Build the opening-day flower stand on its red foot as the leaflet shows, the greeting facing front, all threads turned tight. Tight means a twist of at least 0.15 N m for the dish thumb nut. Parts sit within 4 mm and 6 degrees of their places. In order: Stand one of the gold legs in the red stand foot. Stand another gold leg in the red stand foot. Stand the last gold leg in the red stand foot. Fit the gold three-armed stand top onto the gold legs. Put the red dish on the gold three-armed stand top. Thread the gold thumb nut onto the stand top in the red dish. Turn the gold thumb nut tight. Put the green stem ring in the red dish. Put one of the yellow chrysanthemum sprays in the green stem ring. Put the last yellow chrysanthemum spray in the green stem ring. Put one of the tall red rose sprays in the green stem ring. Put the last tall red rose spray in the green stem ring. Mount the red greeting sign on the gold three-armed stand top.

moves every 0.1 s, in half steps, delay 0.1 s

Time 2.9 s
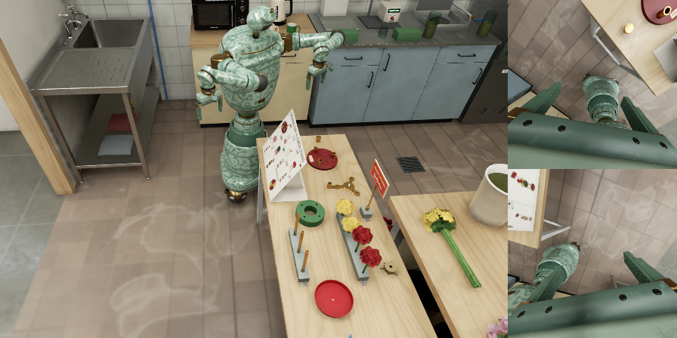C545 R452758603501600500422501437110e510729635 L593768696500600499422499437110e628723760

hold
R499494501 L499494501
R499484501e497484503 L499482501e495468506
R499468501e495472506 L499468501e489444509
R497456503499500499500e493460510 L497454503499500499500e488436511
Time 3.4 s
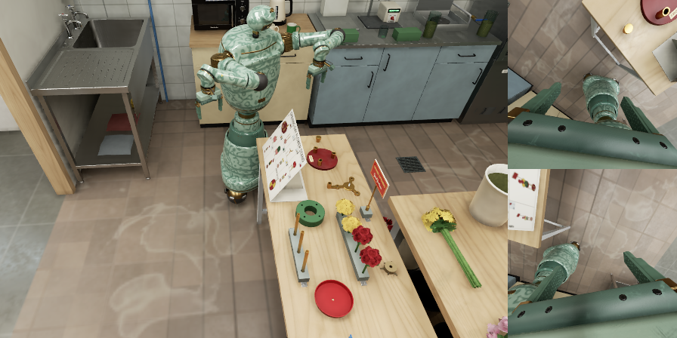C545 R452755603501600500422501437110e510726636 L593764696500600499422499437110e626716761

R497450503e492454512 L497450503e488436511
R499452501e493454510 L499452501e488438508
R500462500e495464509 L500460500e489450506
R500468500e496468507 L500466500e493460505
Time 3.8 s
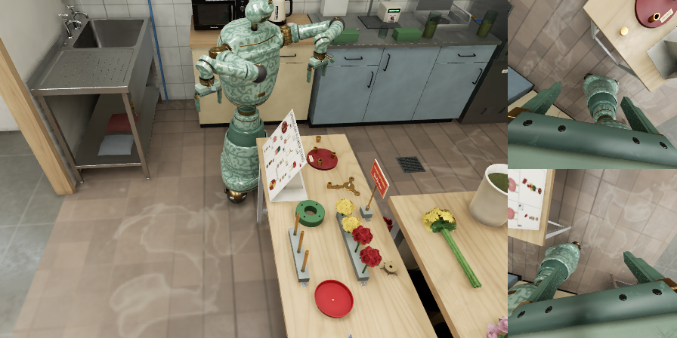C545 R452744603501600500422501437110e508716638 L592753697500600499422499437110e624703763

R500466500e496468507 L500468500e493460505
R499464501e495468506 L501466501e493458505
R499464501e495468506 L500464500e493456505
R500462500e496464507 L499460501e492454503
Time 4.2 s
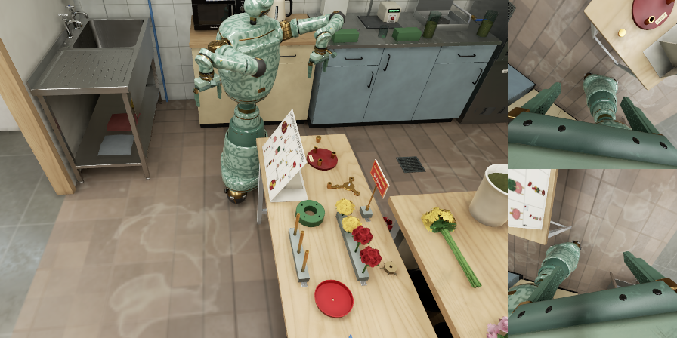C545 R452737603501600500422501437110e507709639 L593747697500600499422499437110e622694764

R500462500e496464507 L500462500e492456503
R500466500e495468506 L500466500e495460503
R500464500e495466506 L500466500e493454502
R500466500e495466506 L500466500e493452502
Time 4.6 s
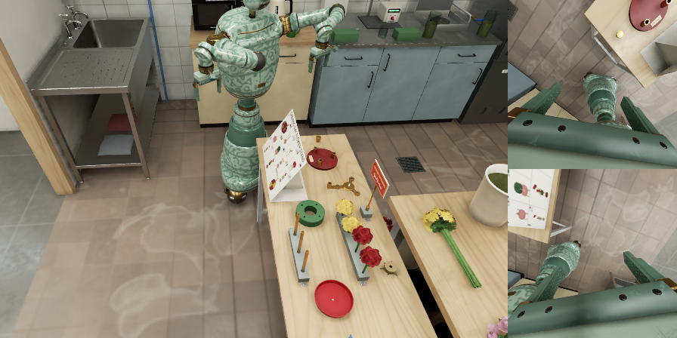C545 R452729603501600500422501437110e506701641 L593739697500600499422499437110e620684764

R500476500e497476506 L500476500500500500500e495460503
R500490500501500501500 Le496476502
hold
hold
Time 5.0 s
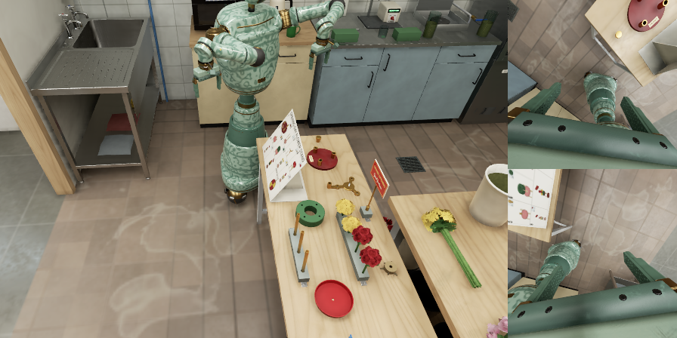C545 R452726603500600501422501437110e506698641 L593736696500600499422499437110e619679764

hold
hold
hold
B500497500
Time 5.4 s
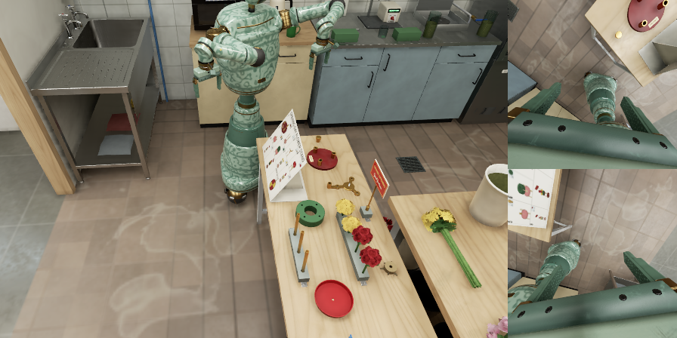C545 R452726603500600501422501437110e506698641 L593736696500600499422499437110e619679765

B501492500
B501485500
B502479500
B502474500
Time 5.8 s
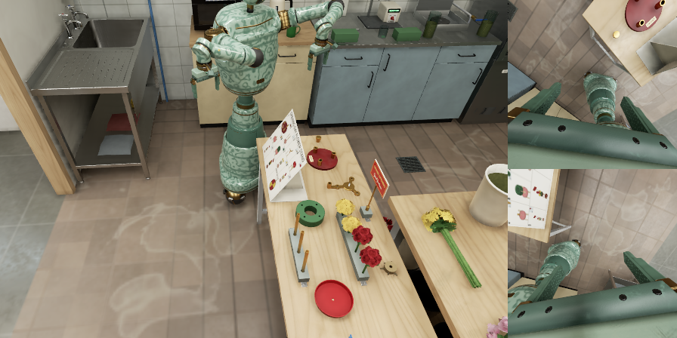C545 R448726599500600500422500437110e502698637 L589736693500600499422499437110e615679760

B503469500
B503464500
B503459500
B504454500
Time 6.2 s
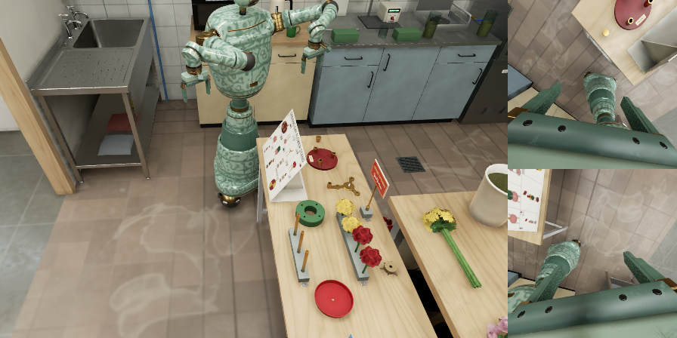C545 R435726587500600501422501437110e490698627 L576736680500600499422499437110e604679750

B504451500
B504447500
B505445500
L499498501 B505442500
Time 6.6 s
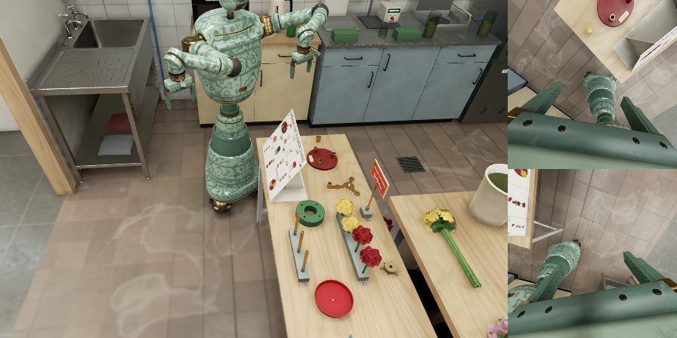C545 R421726572500600501422501437110e474698611 L561736666500600499422499437110e588679734

B505441499
B505439499
B505439500
B505439500
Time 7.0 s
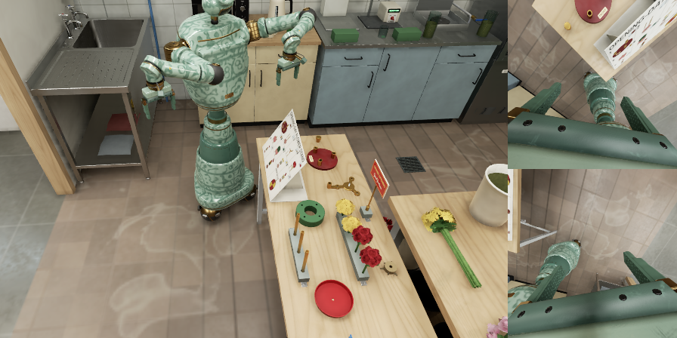C545 R401726554500600501422501437110e455698592 L542736647500600499422499437110e569679715

B505440500
B505442500
B505444500
B505446500
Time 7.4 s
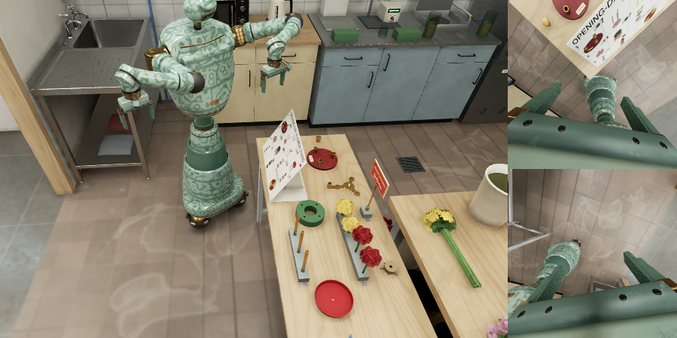C545 R383726536500600501422501437110e436698575 L523736629500600499422499437110e550679698

B504449500
B504453500
B504456500
B503461500
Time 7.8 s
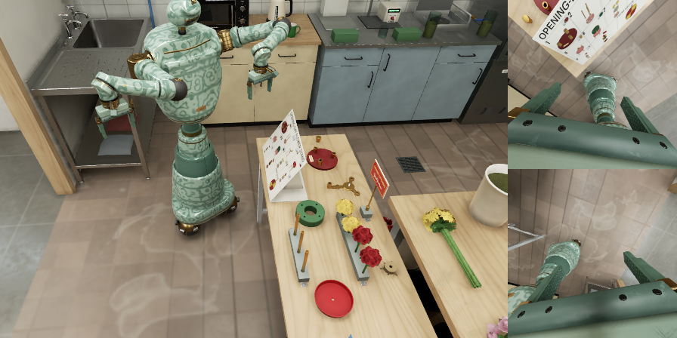C545 R367726521501600501422501437110e421698560 L508736615500600499422499437110e535679683

B503466500
B503472500
B502477500
B501482500
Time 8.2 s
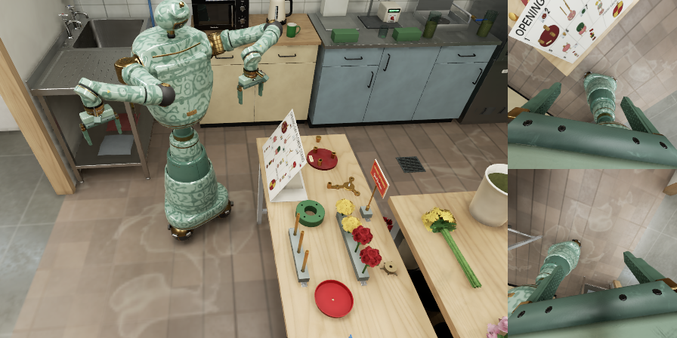C545 R358726512500600501422501437110e412698551 L499736606500600499422499437110e526679674

B501488500
hold
hold
hold
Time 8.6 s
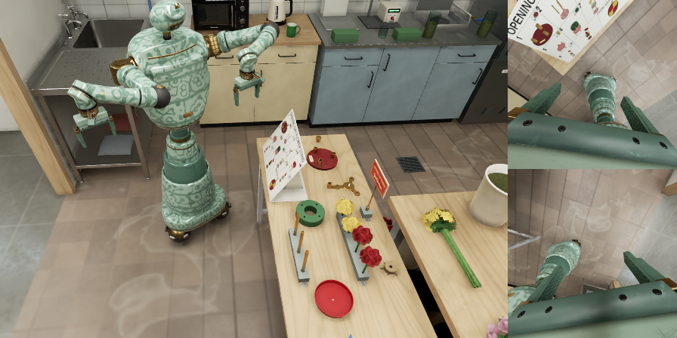C545 R356726510500600501422501437110e410698549 L497736604500600499422499437110e523679672

hold
hold
hold
hold
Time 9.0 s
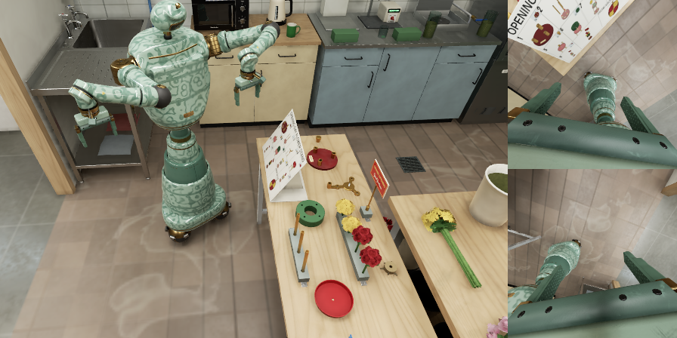C545 R356726510500600501422501437110e410698549 L496736604500600499422499437110e523679672

B501500500
B503499501
B504498501
B505498501
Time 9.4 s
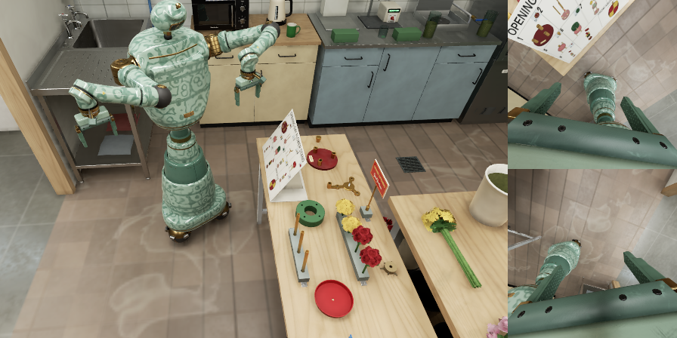C545 R357726509500600501422501437110e410698548 L497736603500600499422499437110e524679671

B506498501
B507497501
B508496502
B510496502
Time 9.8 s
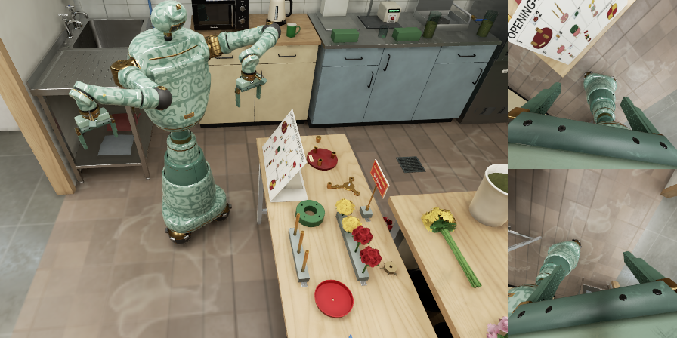C545 R358726506500600501423501437110e411698545 L498736600500600499423499437110e525679669

B511496502
B512495502
B513494502
B514494503
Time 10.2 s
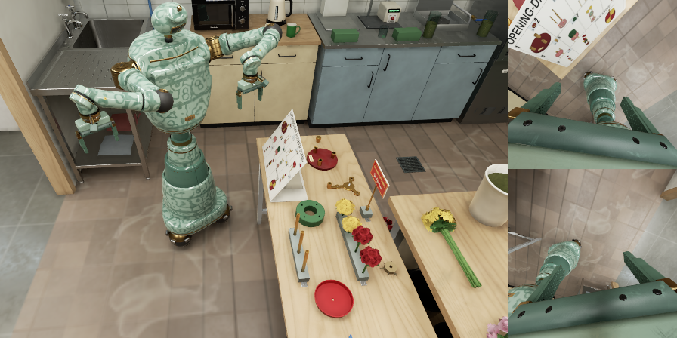C545 R361726501500600501423501436110e414698539 L500736596500600499423499436110e526679664

B515494503
B516494503
B517493503
B518492503
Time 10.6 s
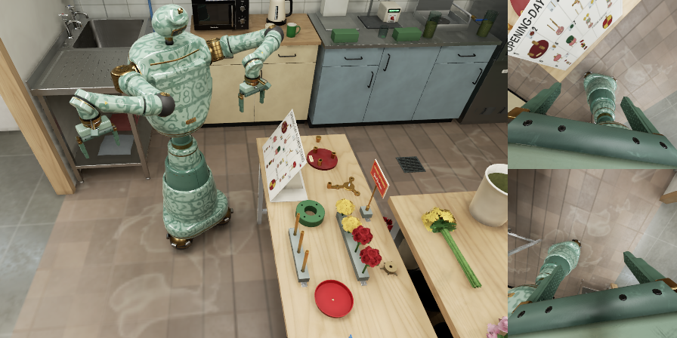C545 R364726493500600501424501436110e417698533 L503736589500600499424499436110e528679658

B519492504
B520492504
B521492504
B521491504
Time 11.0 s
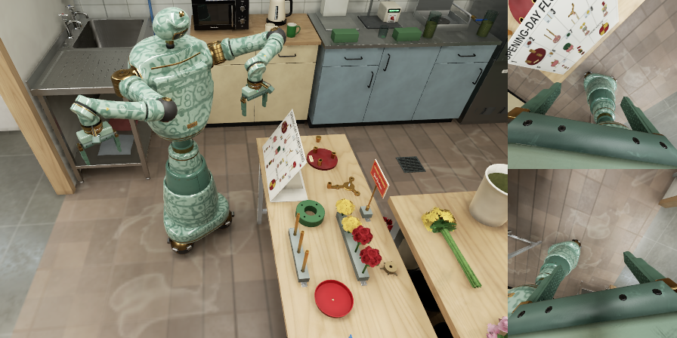C545 R369726482500600501424501435110e421698524 L507736581500600499424499435110e531679651

B522490504
B523490504
B524490504
B525490505
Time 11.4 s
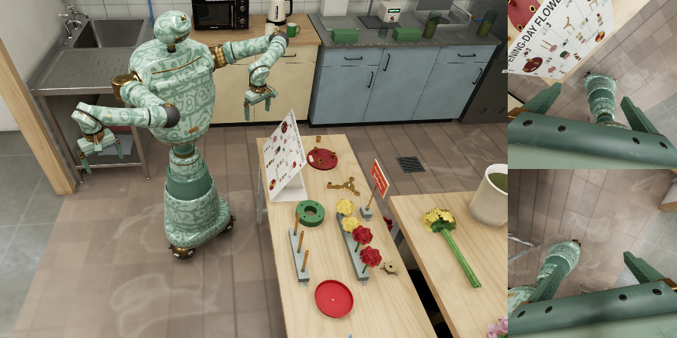C545 R374726473500600501425501434110e426698514 L510736572500600499425499434110e534679642

B526490505
B526490505
B526489505
B527489505
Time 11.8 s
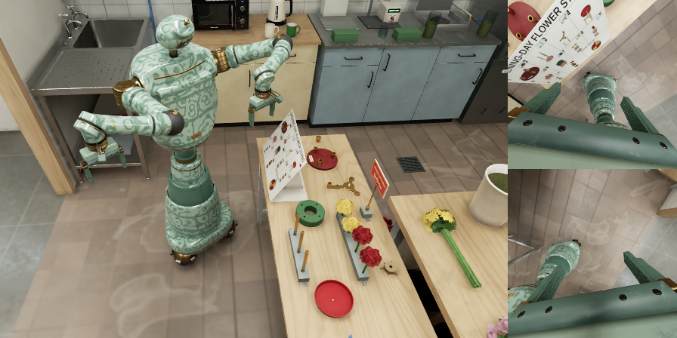C545 R380726461500600501426501433110e431698502 L515736563500600499426499433110e538679632

B527488505
B528488505
B529488506
B529489506
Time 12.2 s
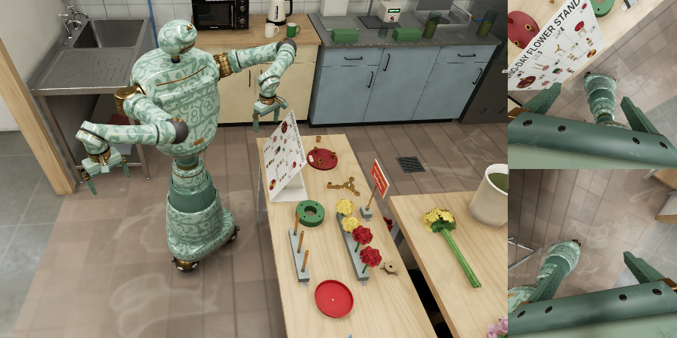C545 R387726448500600501427501431110e438698490 L520736552500600499427499431110e542679622

B529488505
B529488505
B529488506
B530488506
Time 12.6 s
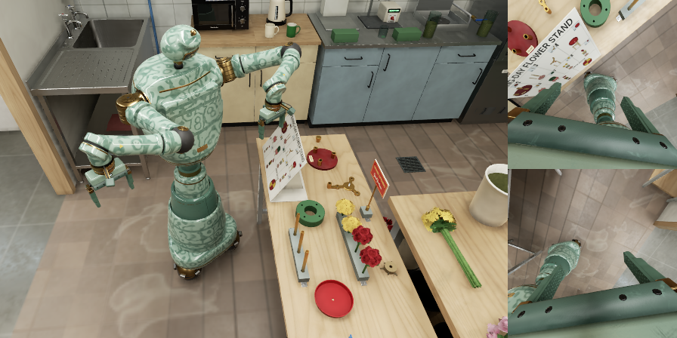C545 R395726433500600501429501430110e444698478 L526736539500600499429499430110e546679611

B530487505
B530487505
B530488506
B530488506
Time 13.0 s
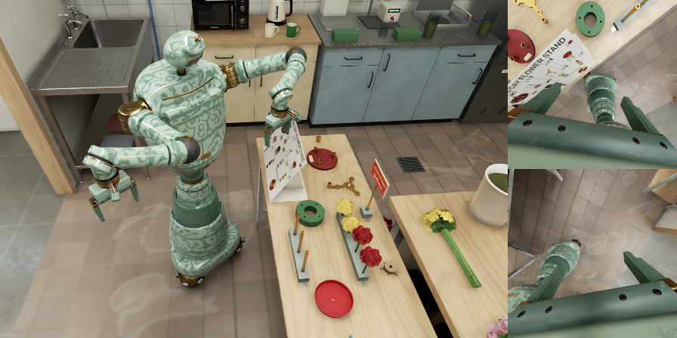C545 R403726419500600501430501429110e451698465 L532736528500600499430499429110e551679600

B530488506
B530488505
B529488505
B529488506
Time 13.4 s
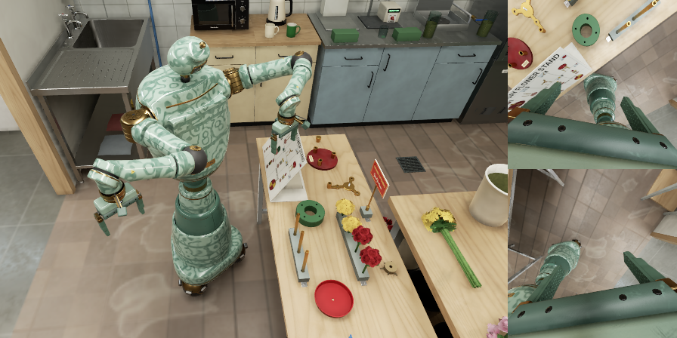C545 R410726408500600501431501428110e459698453 L538736518500600499431499428110e556679589

B529488506
B529488505
B529488505
B528488505
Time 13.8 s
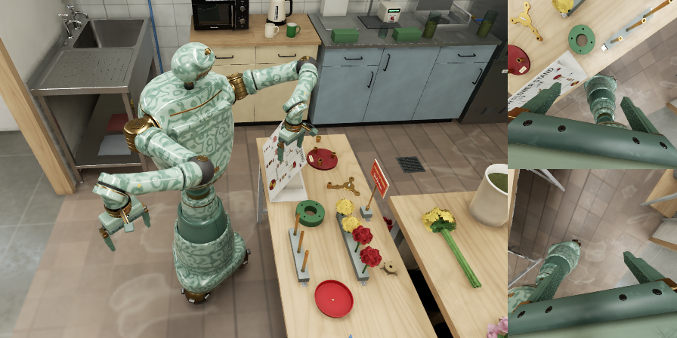C545 R418726395500600501432501427110e466698441 L544736508500600499432499427110e561679579

B527488505
B527489505
B527489505
B526490505
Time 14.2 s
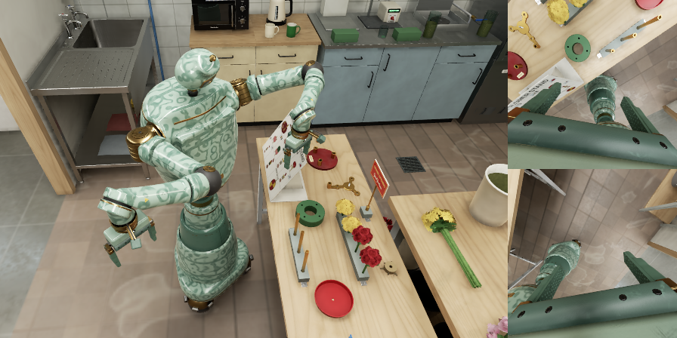C545 R426726383500600501433501426110e473698429 L550736497500600499433499426110e566679569

B525490505
B525490505
B524490505
B523490504
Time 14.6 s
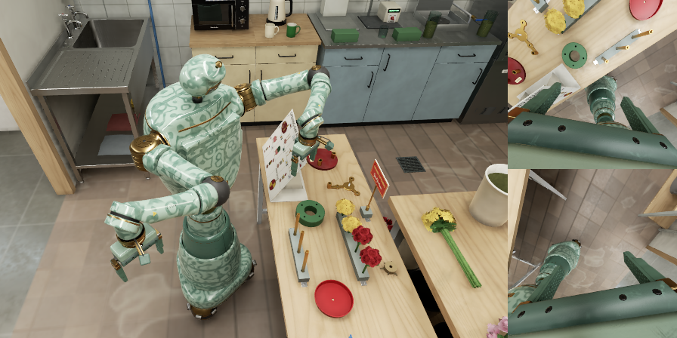C545 R434726371500600501434501425110e480698419 L556736488500600499434499425110e570679560

B522490504
B522491504
B521492504
B520492504
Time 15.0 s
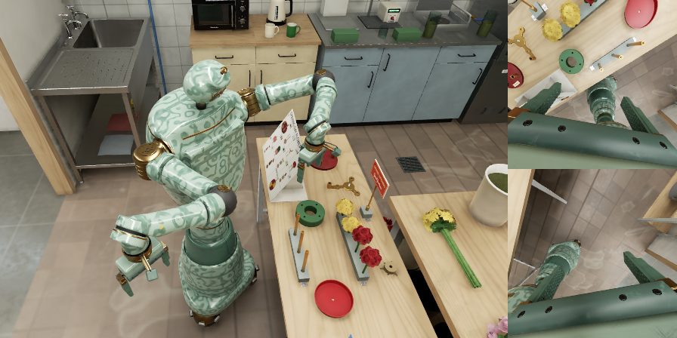C545 R440726363500600501435501424110e485698410 L560736481500600499435499424110e574679552

B519492504
B518492503
B517493503
B516494503
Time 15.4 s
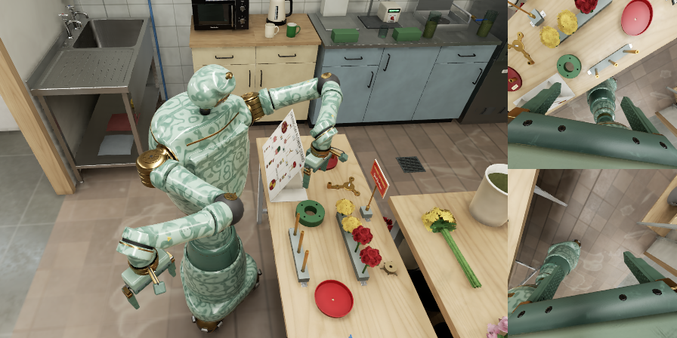C545 R445726355500600501436501423110e490698403 L565736474500600499436499423110e578679546

B515494503
B514494503
B513494503
B512495502
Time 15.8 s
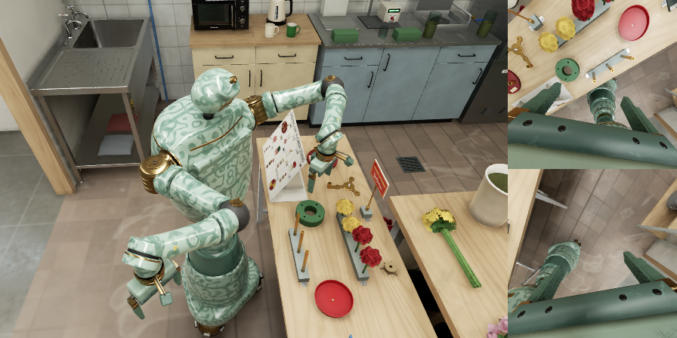C545 R450726349500600501437501423110e494698397 L568736469500600499437499423110e580679541

B511496502
B510496502
B509496501
B507497501
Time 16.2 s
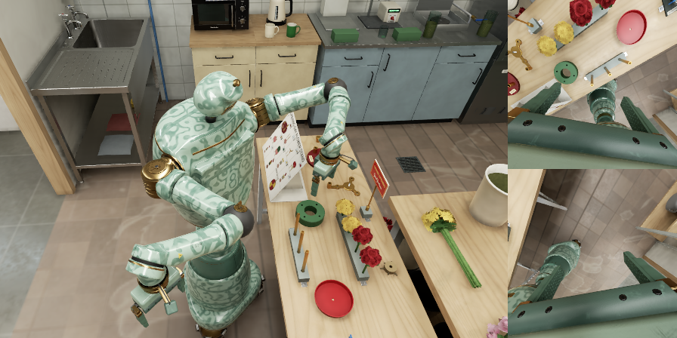C545 R453726345500600501437501422110e497698393 L571736465500600499437499422110e583679538

B506498501
B505498501
B504498501
hold
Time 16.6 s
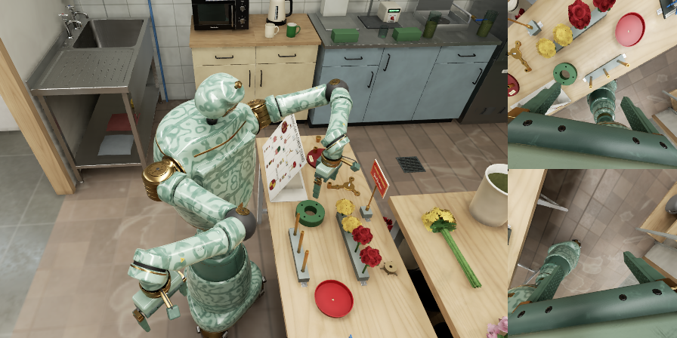C545 R455726342500600501437501422110e499698391 L572736464500600499437499422110e584679536

B501499500
hold
hold
hold
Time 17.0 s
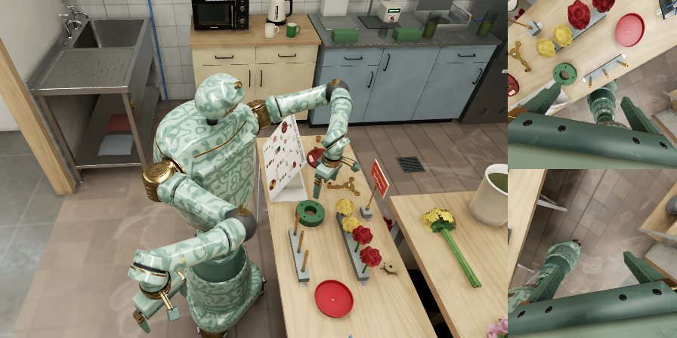C545 R454726342500600501437501422110e499698391 L572736463500600499437499422110e584679535

L480518514500500500460
L456536528500498500460
L447554536500498500460
L447568536500498500480
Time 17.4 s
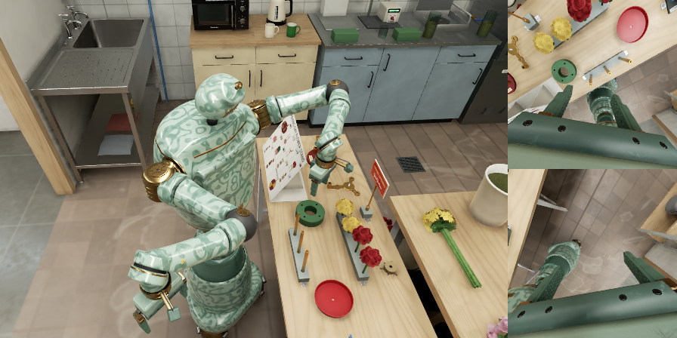C545 R454726342500600501437501422110e499698391 L563745469501600499438500421053e584681538

L458580529501496501500
L470588519
L481596512500498500500
L486596509500498500500
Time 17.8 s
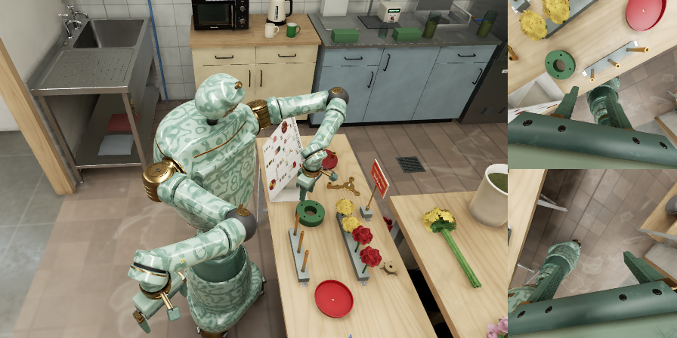C545 R454726342500600501437501422110e499698391 L558763473500600500440500420050e586691538

L491596508500496500500
L496594504
L497582503500498500500
L499570501
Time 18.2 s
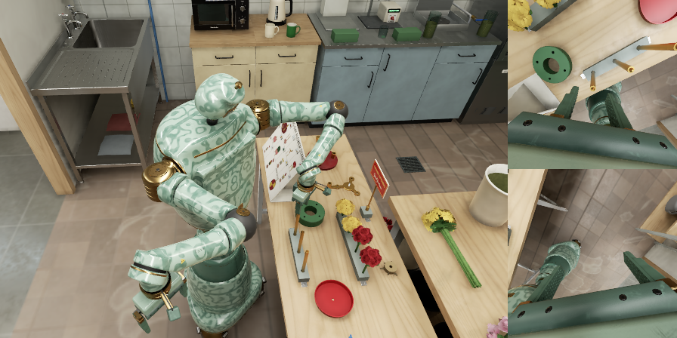C545 R454726342500600501437501422110e499698391 L556785474500600500442500419050e588704534

L500560500
L499556501
L500550503
L500544503
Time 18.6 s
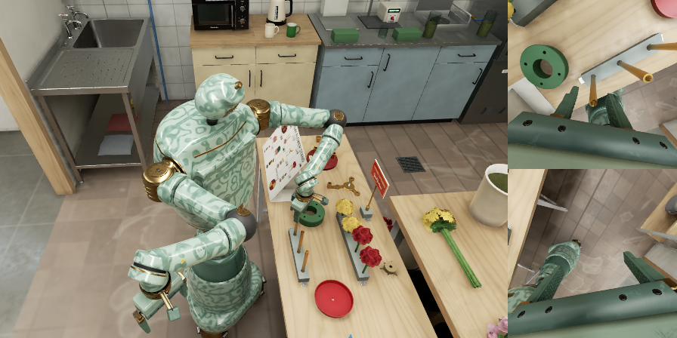C545 R454726342500600501437501422110e499698391 L557797474500600500442500418050e587712533

L500526500
hold
hold
hold
hold
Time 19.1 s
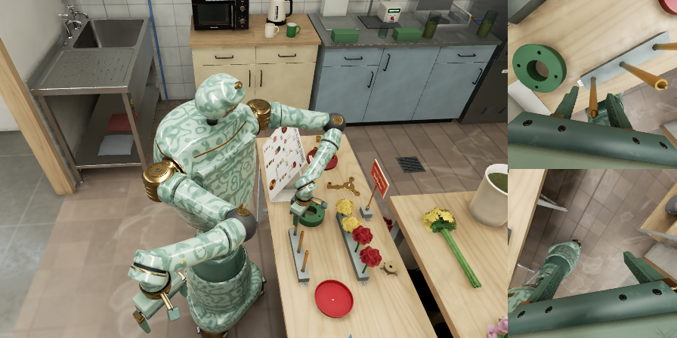C545 R454726342500600501437501422110e499698391 L556799474500600500442500418050e587714532

L494498500
L490498502
hold
L496500502
hold
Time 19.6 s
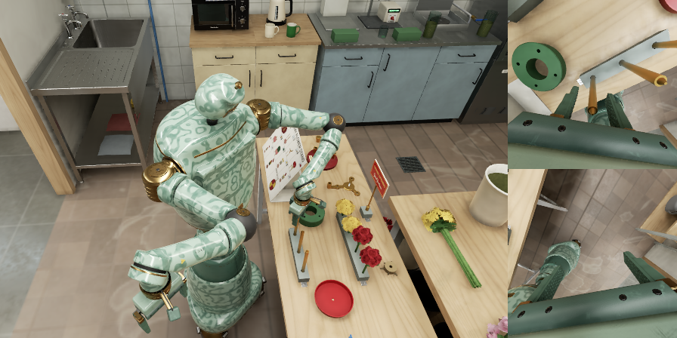C545 R454726342500600501437501422110e499698391 L555799474500600500442500418050e587714532

L499498499500500500460
L500498500500500500460
L500498500500500500460
L499500501500500500486
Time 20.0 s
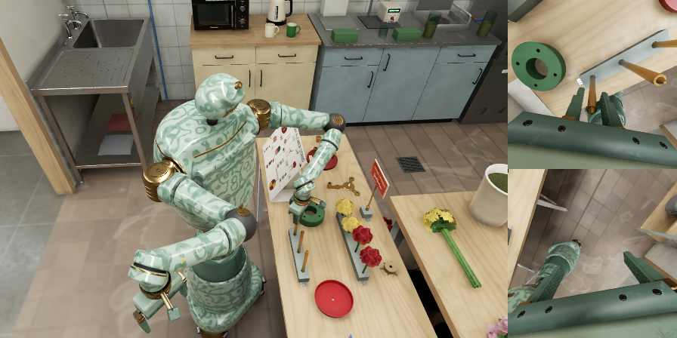C545 R454726342500600501437501422110e499698391 L555799474500600500442500418013e587714532

hold
hold
L500486500
L500460500
L505440512
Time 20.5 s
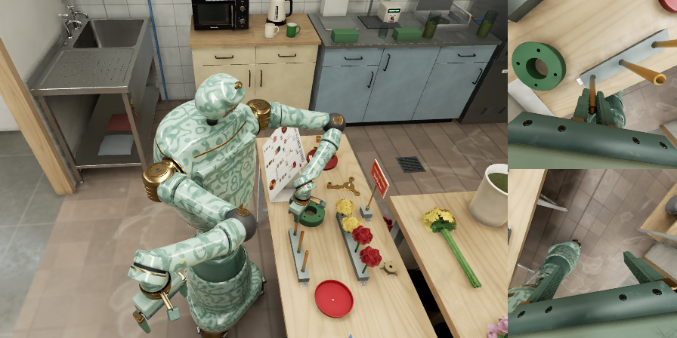C545 R454726342500600501437501422110e499698391 L555797474500600500442500418013e587712533

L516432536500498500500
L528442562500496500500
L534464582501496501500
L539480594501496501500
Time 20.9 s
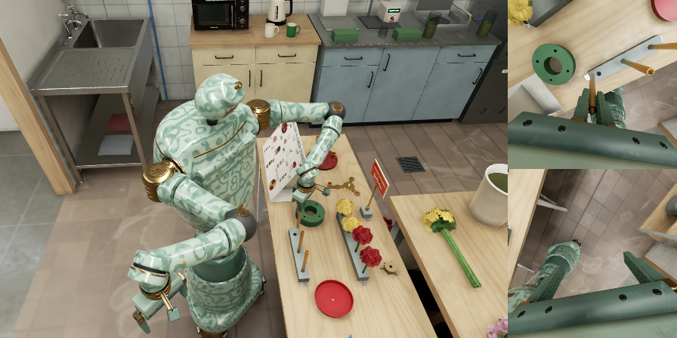C545 R454726342500600501437501422110e499698391 L560784483500600499443499418013e585705550

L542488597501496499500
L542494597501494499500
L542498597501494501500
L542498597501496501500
